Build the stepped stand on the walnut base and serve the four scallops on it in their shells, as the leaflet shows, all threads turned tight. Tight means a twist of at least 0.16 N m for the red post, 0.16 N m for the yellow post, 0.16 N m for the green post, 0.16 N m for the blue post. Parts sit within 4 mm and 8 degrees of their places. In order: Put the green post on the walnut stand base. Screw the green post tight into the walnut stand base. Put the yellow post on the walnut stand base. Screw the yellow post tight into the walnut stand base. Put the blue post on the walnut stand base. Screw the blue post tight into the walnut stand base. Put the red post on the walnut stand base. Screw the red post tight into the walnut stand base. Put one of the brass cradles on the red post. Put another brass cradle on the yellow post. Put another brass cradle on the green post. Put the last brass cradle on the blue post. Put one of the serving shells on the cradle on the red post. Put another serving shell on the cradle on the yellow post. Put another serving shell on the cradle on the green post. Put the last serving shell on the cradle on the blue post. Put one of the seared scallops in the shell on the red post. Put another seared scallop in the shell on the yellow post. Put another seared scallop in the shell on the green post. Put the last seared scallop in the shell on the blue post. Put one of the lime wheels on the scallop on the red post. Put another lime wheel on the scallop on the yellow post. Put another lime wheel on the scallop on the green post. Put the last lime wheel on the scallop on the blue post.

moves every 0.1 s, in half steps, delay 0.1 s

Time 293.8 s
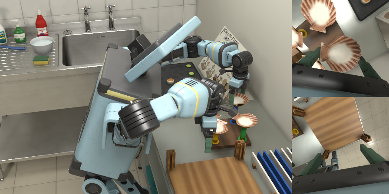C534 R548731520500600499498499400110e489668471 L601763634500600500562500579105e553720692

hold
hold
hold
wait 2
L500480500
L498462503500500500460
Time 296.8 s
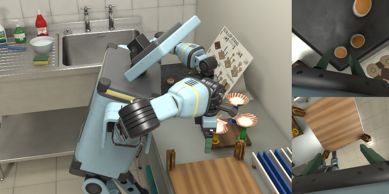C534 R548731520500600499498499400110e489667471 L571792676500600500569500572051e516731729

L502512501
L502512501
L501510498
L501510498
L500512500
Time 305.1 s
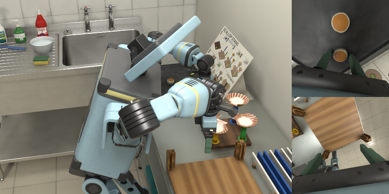C534 R548731520500600499498499400110e489668471 L570797691500600500569500572051e507732733

hold
L500498500498500499497
L500498500498500499496
L500500500500500500500
L500500500502500501497
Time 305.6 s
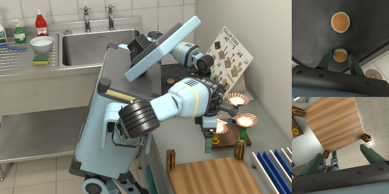C534 R548731520500600499498499400110e489668471 L570798691500600500569500572047e506732733

hold
L500500500500500500497
hold
L500500500500500500497
hold
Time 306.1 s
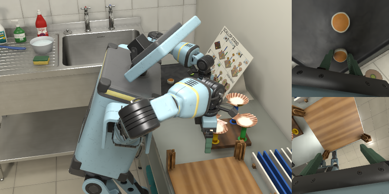C534 R548731520500600499498499400110e489668471 L570798691500600500569500572041e507732733

hold
hold
L500500500500500500497
L500500500500500500496
L500500500500500500508
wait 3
L500476497
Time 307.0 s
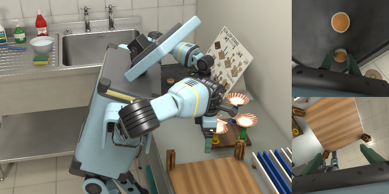C534 R548731520500600499498499400110e489668471 L570798691500600500569500572038e507732733

L500450490
L501432471e512480497
L502424447e529478491
L503432425
L503446408
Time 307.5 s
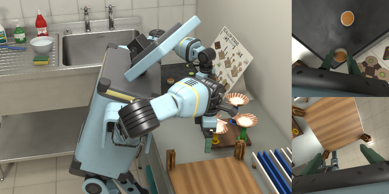C534 R548732520500600499498499400110e489668471 L570782683500600500569500572038e510729732

L504460399
L502470395
L503478394e577488449
L503482394e575486441
L503484391e576488434
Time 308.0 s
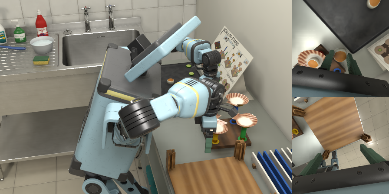C534 R548731520500600499498499400110e489668471 L571773655500600501569499572038e529726721

L503484391
L503484391
L503482394
L503484394
L503486394e549482409
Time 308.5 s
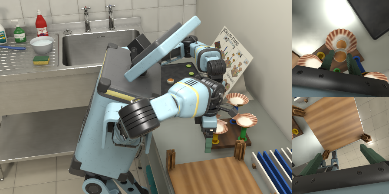C534 R548731520500600499498499400110e489668471 L572769625500600500569500572038e549723700

L503488394
L503494398
L502510422
L502520450
L502516477
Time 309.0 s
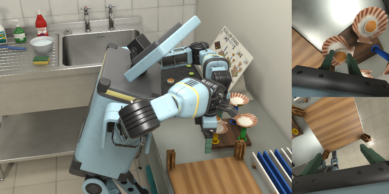C534 R548732520500600499498499400110e489667471 L573768600500600500569500572038e559721676

L500506493
L500500500
hold
L500502500
L500512500
L499524502
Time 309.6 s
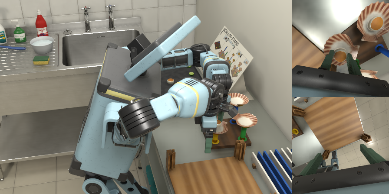C534 R548731520500600499498499400110e489667471 L573770598500600500569500572038e560722673

L499524502
L500518500
L498510499
L498502499500500500510
hold
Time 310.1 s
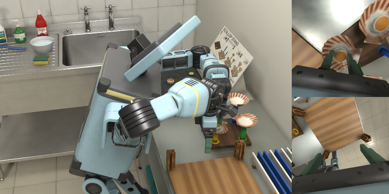C534 R548731520500600499498499400110e489667471 L573775598500600500569500572039e560725673

hold
hold
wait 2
L500480500
L498462506500500500503
L493462537e490474535
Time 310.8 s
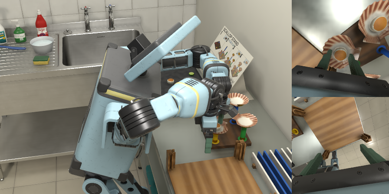C534 R548731520500600499498499400110e489667471 L573771598500600500569500572048e560724673

L487476569
L483492594
L481506605
L478514608
L478518608
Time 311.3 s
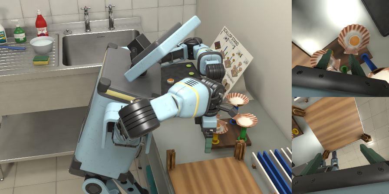C534 R548731520500600499498499400110e489668471 L568768620500600500569500572051e554722691

L479518606e432508597
L479518606
L479518606
L480518609
L481516607
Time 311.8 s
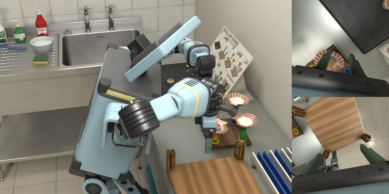C534 R548731520500600499498499400110e489668471 L562773649500600500569500572051e534726717

L479518606
L479518606
L479518606
L481520607500500500500
L481526605
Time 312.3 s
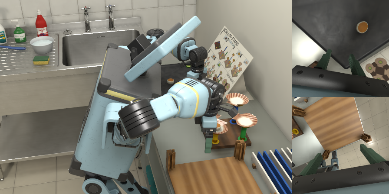C534 R548731520500600499498499400110e489668471 L557778678500600500569500572051e507728733

L483536599
L482546589
L488552563
L494548532
L498530513
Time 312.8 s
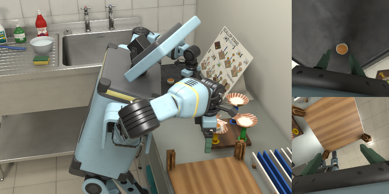C534 R548731520500600499498499400110e489668471 L552789701500600500569500572051e486727737

hold
hold
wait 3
L501504498
L501510498
L500512500
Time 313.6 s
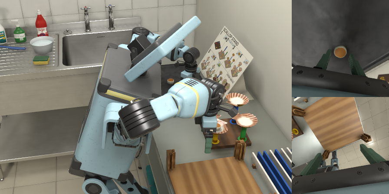C534 R548731520500600499498499400110e489668471 L552792701500600500569500572051e486728737

L502512501
L502512501
L500512500
L500510500
L500510500
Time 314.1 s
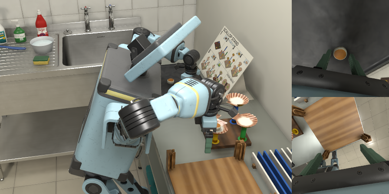C534 R548731520500600499498499400110e489668471 L552795701500600500569500572051e486728737

L499512502
hold
L500502500
L500500500500500500497
hold
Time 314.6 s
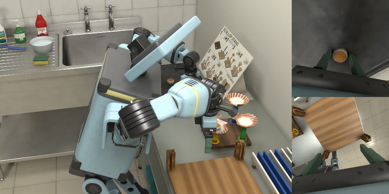C534 R548731520500600499498499400110e489668471 L552798702500600500569500572051e487728737

L500500500500500500497
hold
L500500500500500500497
hold
L500500500500500500497
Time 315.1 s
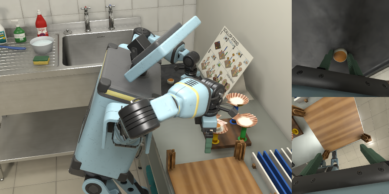C534 R548731520500600499498499400110e489668471 L552798702500600500569500572042e487728737

hold
L500500500500500500497
hold
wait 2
L501478498
L504452495
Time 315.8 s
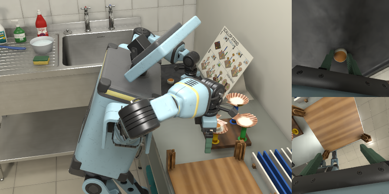C534 R548731520500600499498499400110e489668471 L552797701499600500569500572037e487728737

L509430481
L518420466
L527418450
L533426438500500500500e570494489
L537436428e579488483
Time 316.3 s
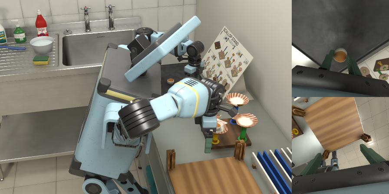C534 R548731520500600499498499400110e489668471 L557777693500600500569500572037e492727737

L542442422e590486474
L543452417e592486468
L544456416
L545460414
L546464413
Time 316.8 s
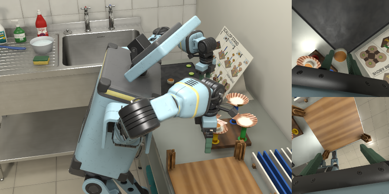C534 R548731520500600499498499400110e489668471 L568763671500600500569500572037e516724729

L546468413
L546470413
L548474411e573478430
L549480409e568476423
L547486408
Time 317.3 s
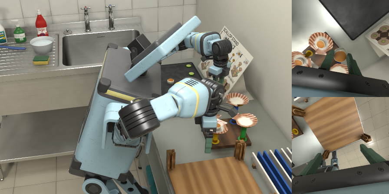C534 R548732520500600499498499400110e489668471 L581755647500600500569500572037e539719711

L549488409
L550496408
L550498408
L549502409
L548508411e533490408
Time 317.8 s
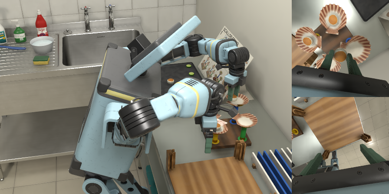C534 R548731520500600499498499400110e489667471 L595753622499600500569501572037e555716687

L546520413501500498500
L542530422
L530540445
L516542475
L508528493
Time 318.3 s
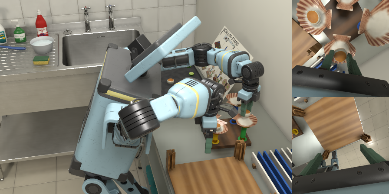C534 R548731520500600499498499400110e489668471 L605761602499600501569500572037e561717664

hold
hold
hold
hold
L497514500
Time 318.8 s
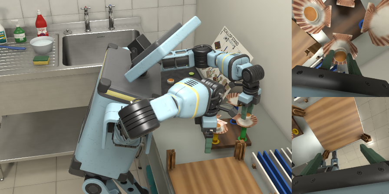C534 R548731520500600499498499400110e489668471 L606763602500600500569500572037e562719663

L497526500
L498528499
L500518500
L500510500
L500504500498500499510
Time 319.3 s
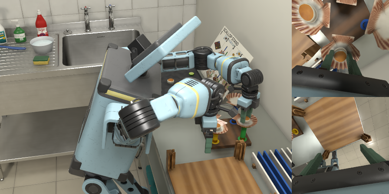C534 R548731520500600499498499400110e489668471 L605768602500600500569500572037e562722664

hold
L500500500500500500500
hold
hold
hold
L499480502
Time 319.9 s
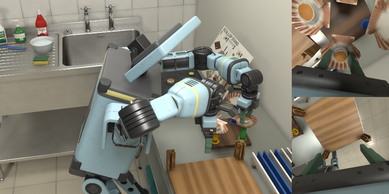C534 R548731520500600499498499400110e489668471 L605769602500600500569500572047e562722664

L498460503500500500503
L489444519e493466520
L477440538
L464452566
L454472583
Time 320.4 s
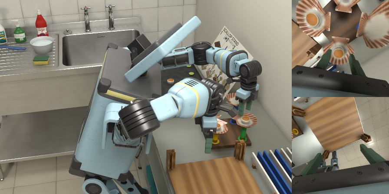C534 R548731520500600499498499400110e489668471 L603758606500600500569500572050e560716668

L448486591
L447496593e461502598
L446506594e455506596
L446510592e450508589
L446518592500500503500
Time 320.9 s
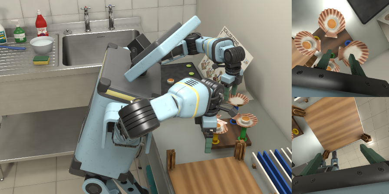C534 R548731520500600499498499400110e489668471 L589754630501600500569499572050e551716694

L447518593
L448524591
L448522591
L450524589
L450526589
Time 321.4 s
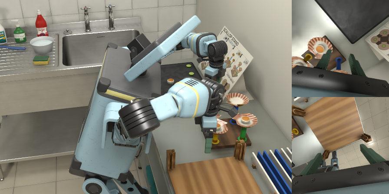C534 R548732520500600499498499400110e489667471 L575759655501600500569500572050e533721717

L450528589
L450528589
L450528589
L450530589
L450532589500500500500
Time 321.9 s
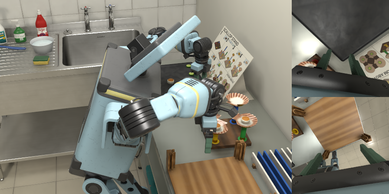C534 R548731520500600499498499400110e489667471 L561767679500600500569500572050e508725733

L450532589
L451530588
L450530589e398500507
L451530588e407502499
L451532588e410504494
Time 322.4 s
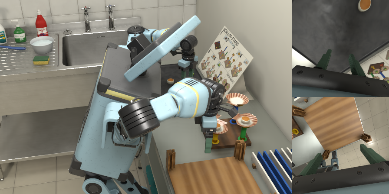C534 R548731520500600499498499400110e489668471 L547775704500600500569500572050e478726738

L450532589
L451532588
L452538586
L457540580
L465542561e465502490
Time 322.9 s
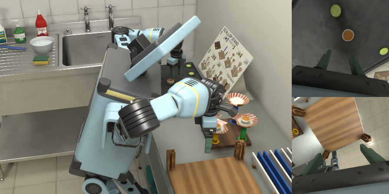C534 R548731520500600499498499400110e489668471 L533784727500600500569500572050e457725735

L477538538
L491522516
hold
L500500500
L500500500
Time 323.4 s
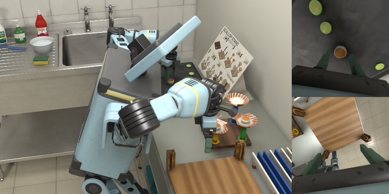C534 R548731520500600499498499400110e489668471 L528792737500600500569500572050e452725733

L500502500
L501506498
L501510498
L501510498
L501510498
L500512500
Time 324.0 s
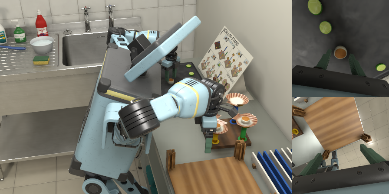C534 R548731520500600499498499400110e489668471 L528794736500600500569500572050e453725733

L500512500
L500510500
L500510500
L502510501
L502508501
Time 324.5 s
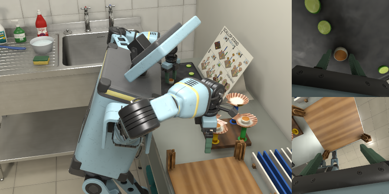C534 R548731520500600499498499400110e489668471 L528797736500600500569500572050e454725734

hold
hold
L498500499501500498497
hold
L500500500500500500497
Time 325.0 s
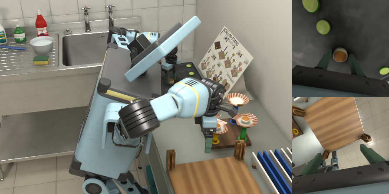C534 R548731520500600499498499400110e489668471 L528798736500600500569500572049e454725734

hold
L500500500500500500497
hold
L500500500500500500497
L500500500
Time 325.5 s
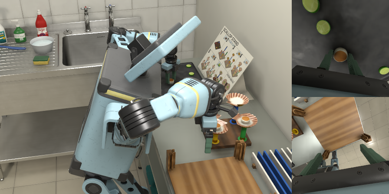C534 R548731520500600499498499400110e489668471 L528798736500600500569500572041e454725734

L500500500500500500497
hold
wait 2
L505480494
L513460482
L531450458e522506507
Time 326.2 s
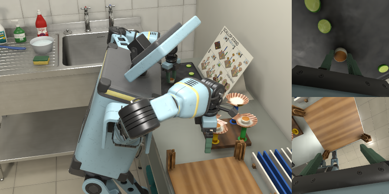C534 R548731520500600499498499400110e489668471 L528796736500600500569500572038e454725734

L547450435499500502500e545510513
L555456424
L559460419
L557464418
L558464416
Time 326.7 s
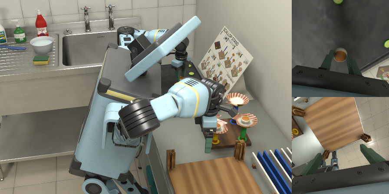C534 R548731520500600499498499400110e489668471 L542783717500600500569500572037e466726737

L557464418
L560464418
L560464418
L559466419
L557466418e602490475
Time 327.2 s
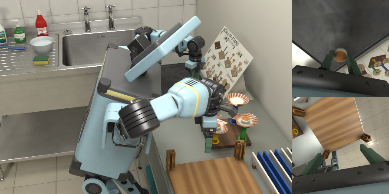C534 R548731520500600499498499400110e489668471 L558773695500600500569500572037e492727737

L558464416
L559464419
L557466418
L557464418
L558464416
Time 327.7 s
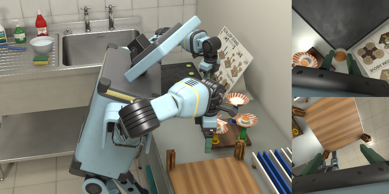C534 R548731520500600499498499400110e489668471 L574763672500600500569500572037e519724727

L560466418e582476436
L560464418
L559466419
L557472418
L558482416
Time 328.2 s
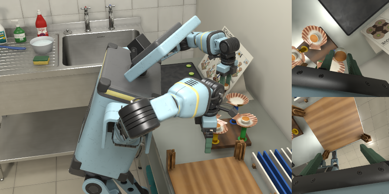C534 R548731520500600499498499400110e489667471 L591754650500600500569500572037e541718709

L557494422
L540516445
L522534469e516504472
L508528489e506504492
L503508500
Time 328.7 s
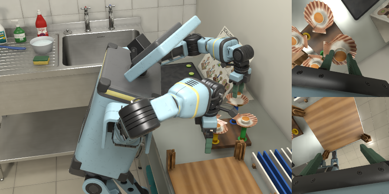C534 R548731520500600499498499400110e489667471 L601757634500600500569500572037e553717692

hold
hold
hold
hold
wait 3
L499514502
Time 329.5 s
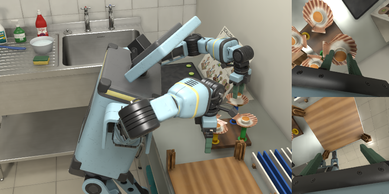C534 R548731520500600499498499400110e489668471 L602757634500600500569500572037e553717692

L499526502
L499528502
L500518500
L500510500
L500504500500500500510
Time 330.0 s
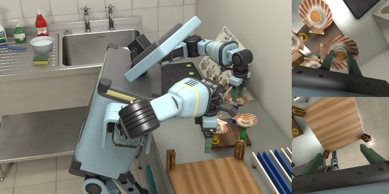C534 R548731520500600499498499400110e489668471 L601762635500600500569500572037e553720693

hold
hold
hold
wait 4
L501498498
hold
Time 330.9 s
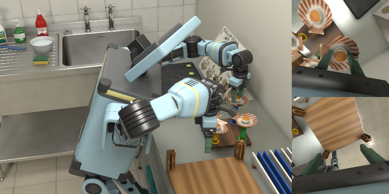C534 R548731520500600499498499400110e489668471 L601763635500600500569500572047e553720693

hold
hold
L500480500
L496462505500500500493
L489462532
L478474563
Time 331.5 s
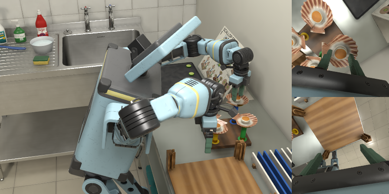C534 R548731520500600499498499400110e489668471 L601758635500600499569500572041e553718692

L472492586
L468508598e445502576
L469516601e441508574
L469516601e437514570
L467522602502500501500e436518564
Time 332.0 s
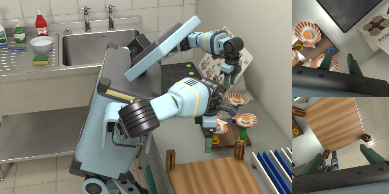C534 R548731520500600499498499400110e489668471 L594756657501600499569500572040e541718710

L469516601e433512558
L467520600e432514552
L467518600e427510549
L467520602
L469520601
